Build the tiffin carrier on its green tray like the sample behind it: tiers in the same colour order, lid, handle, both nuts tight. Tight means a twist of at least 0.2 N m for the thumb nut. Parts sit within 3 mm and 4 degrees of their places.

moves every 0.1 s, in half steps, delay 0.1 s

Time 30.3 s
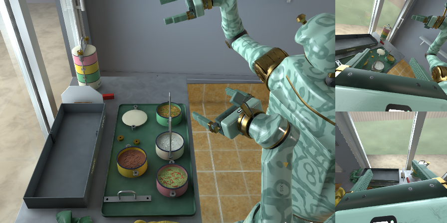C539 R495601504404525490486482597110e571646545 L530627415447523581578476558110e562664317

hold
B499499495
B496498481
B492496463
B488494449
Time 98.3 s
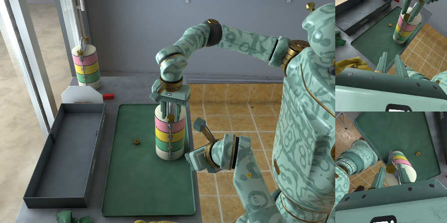C539 R503668444500600500406500533034e537621507 L518662399465571562587500549022e566649304

hold
R502500499500478500500
R502500499500440500500
R502500499500414500500e503492503
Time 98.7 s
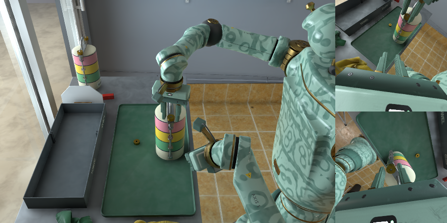C539 R503668443500600500401500512034e537620507 L518662399465571562587500549022e566649304

R502498499500406500500
R500498500500406500500
R500500500500406500500
R500500500500406500500
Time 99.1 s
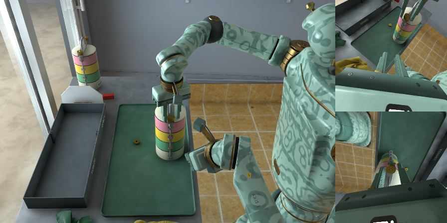C539 R503668443500600499418500443034e538617507 L518662399465571562587500549022e566649304

R502498501499406498500
R502498501500406500500
R500498500500406500500e502494501
R502498499500406500500
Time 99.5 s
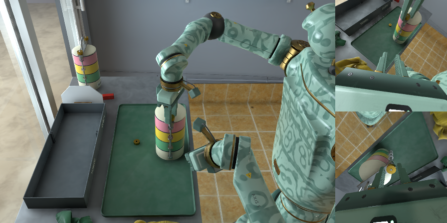C539 R503668444500600499477499403034e539615507 L518662399465571562587500549022e566649304

R502498499500406500500
R500498500502428499500
R500500500502466499500
hold
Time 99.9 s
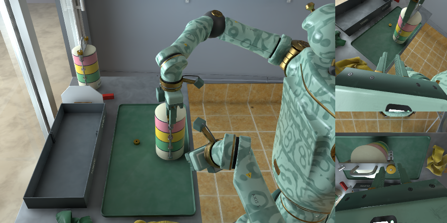C539 R503668443500600500528500404034e539613506 L518662399465571562587500549022e566649304

hold
R502498501
R502498501500502500466
hold
R502500499498524501500
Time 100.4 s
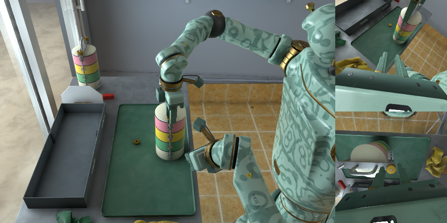C539 R503668443501600500527500404024e539613506 L518662399465571562587500549022e566649304

R502500499498566501500
R502500499500596500500
R502498499500484500500
hold
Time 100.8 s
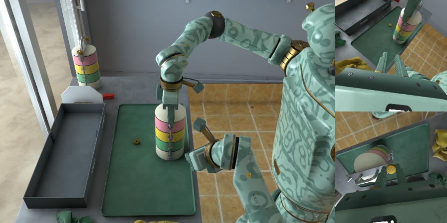C539 R503668443500600500487500401024e539613506 L518662399465571562587500549022e566649304

hold
hold
hold
R500498500500500500510
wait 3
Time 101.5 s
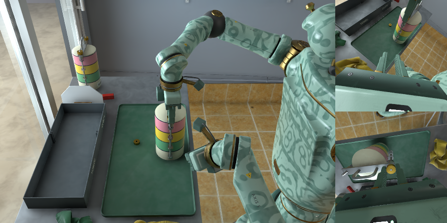C539 R503668443500600500511500401024e539613506 L518662399465571562587500549022e566649304

hold
hold
R502500501
hold
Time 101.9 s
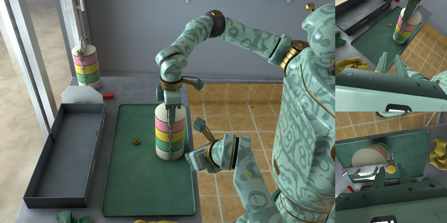C539 R503668444500600500511499401034e539613506 L518662399465571562587500549022e566649304

hold
hold
R502498499500500500466
hold
hold
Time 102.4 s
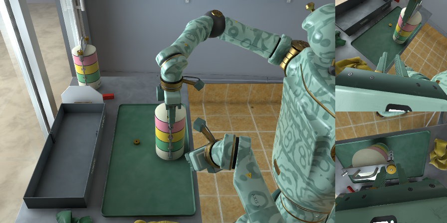C539 R503668443500600499511499401024e539613506 L518662399465571562587500549022e566649304

hold
R500498500500522500500
R500498500500564500500
R502500499500594500500
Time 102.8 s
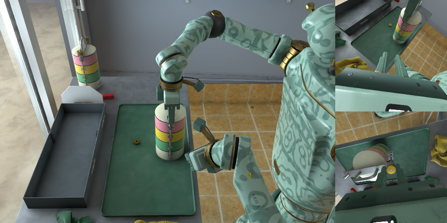C539 R503668443501600500488500401024e539613506 L518662399465571562587500549022e566649304

R502500499500602500500
R500498500501602502500e497518503
R500498500501602502500
R502498499500600500500
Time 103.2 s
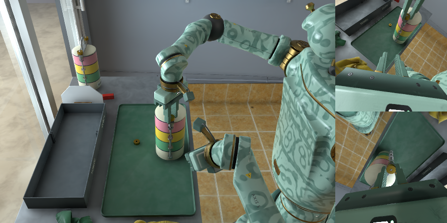C539 R503668443500600500421500439024e538617506 L518662399465571562587500549022e566649304

R502500499500600500500
R502500499501602502500
R502498501501602502500
R502498501500602500500
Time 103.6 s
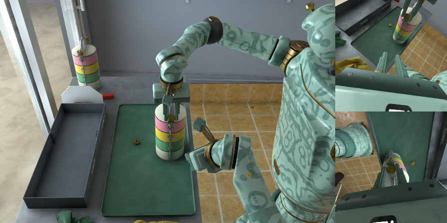C539 R503668444500600500401500512024e538619507 L518662399465571562587500549022e566649304

R502500499500602500500e496524499
R502500499501602502500
R502500499501602502500
R502500499500602500500
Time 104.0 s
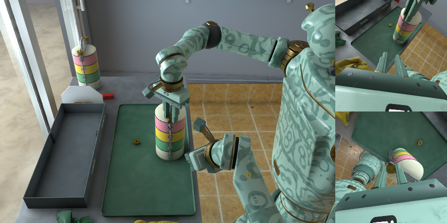C539 R503668443500600500438501579024e537624506 L518662399465571562587500549022e566649304

R502500501500602500500
R502500501500602500500
R502500499500602500500e497524495
R502500499502602499500
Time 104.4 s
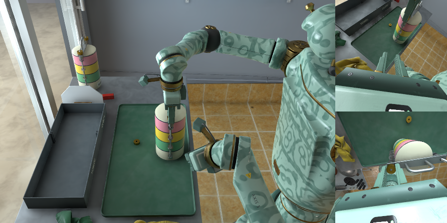C539 R503668444500600499522501598024e536628506 L518662399465571562587500549022e566649304

R502500499500602500500
R502500499500600500500
R502500499502600499500e499500498
R502500499500602500500
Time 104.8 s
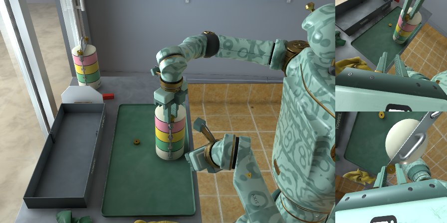C539 R503668444500600499579500562024e536631505 L518662399465571562587500549022e566649304

R502500499500602500500e500500500
R502500499500578500510
R502500499500536500500
hold
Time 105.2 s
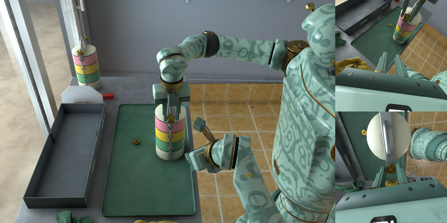C539 R503668444500600499599500511034e536632505 L518662399465571562587500549022e566649304

hold
hold
R501498502500500500500
hold
hold
R502498499
hold
hold
R502500499
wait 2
